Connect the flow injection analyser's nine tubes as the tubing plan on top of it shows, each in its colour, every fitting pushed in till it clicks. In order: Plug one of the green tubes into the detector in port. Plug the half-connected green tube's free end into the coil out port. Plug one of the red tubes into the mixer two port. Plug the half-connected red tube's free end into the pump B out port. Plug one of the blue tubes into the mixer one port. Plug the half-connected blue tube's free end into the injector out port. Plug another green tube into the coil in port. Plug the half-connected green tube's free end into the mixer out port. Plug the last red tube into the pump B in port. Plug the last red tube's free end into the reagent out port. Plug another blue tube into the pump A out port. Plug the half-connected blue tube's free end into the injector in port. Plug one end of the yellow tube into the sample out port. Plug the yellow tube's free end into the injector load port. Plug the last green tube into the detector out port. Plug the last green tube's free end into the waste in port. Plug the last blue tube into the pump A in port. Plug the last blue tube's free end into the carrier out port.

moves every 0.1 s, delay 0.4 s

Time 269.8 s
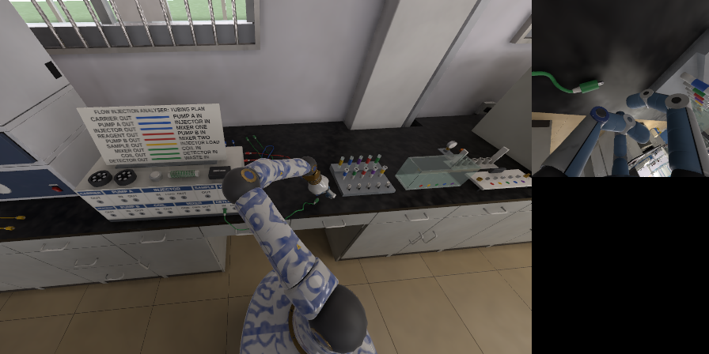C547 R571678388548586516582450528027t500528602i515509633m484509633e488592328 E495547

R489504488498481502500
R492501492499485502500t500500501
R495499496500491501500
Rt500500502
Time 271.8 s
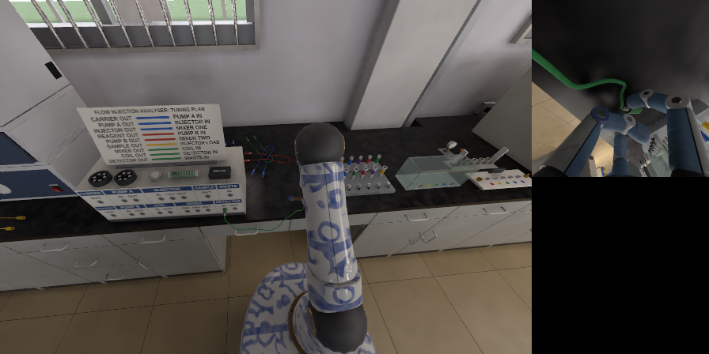C547 R560689382529588537556453569027t500528603i515509633m484509633e530560326 E495547

Ri486495487m514496487
Ri485498487m515499487
Rt500500501
Ri485500489m515501489
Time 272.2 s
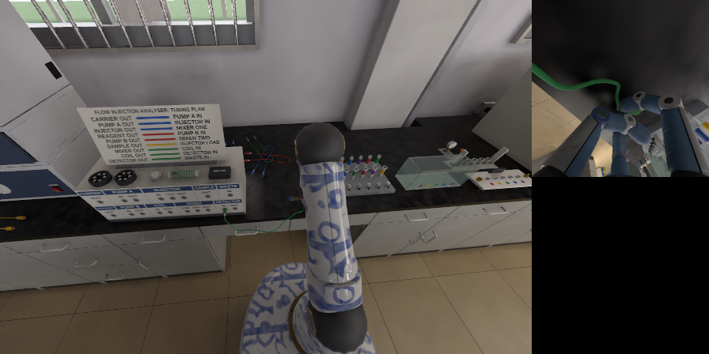C547 R560689382529588537556453569014t500528601i508502628m491502628e530560326 E495547

hold
Rt500500501
hold
hold
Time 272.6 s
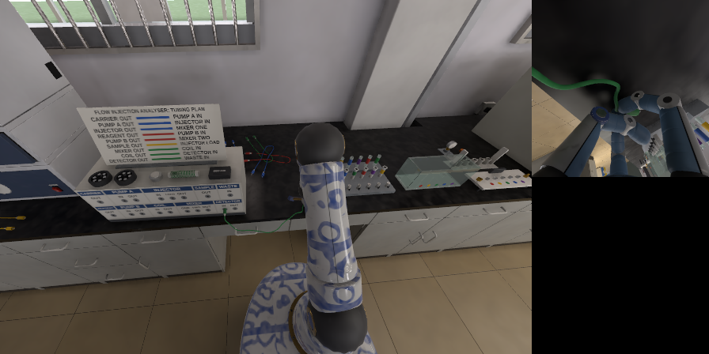C547 R560689382529588537555453569013t500528601i508500626m492500626e530560326 E495547

R501491499497500501500
R500479500495500504500
R492471500495498505500e442503482
R486470496495496504500
R480475489494494503500
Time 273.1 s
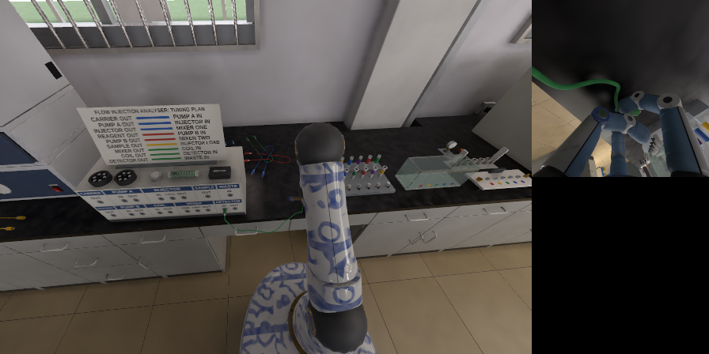C547 R560688381529589536556454569014t500528602i508500626m492500626e529560326 E495547

R471478485495492502500
R466480482495491502500
R464480481495491502500
R464481482495490502500
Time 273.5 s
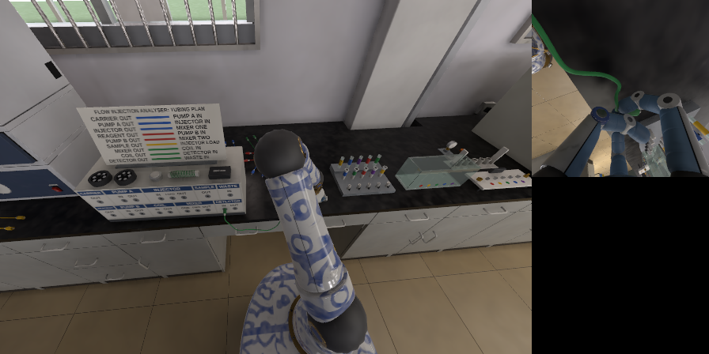C547 R556677380521593530555463575014t500529602i508500626m492500626e510559319 E495547

R463481482495490502500
R464481482496490502500
R463482482496490502500e493490469
R462485482497491502500e493492470
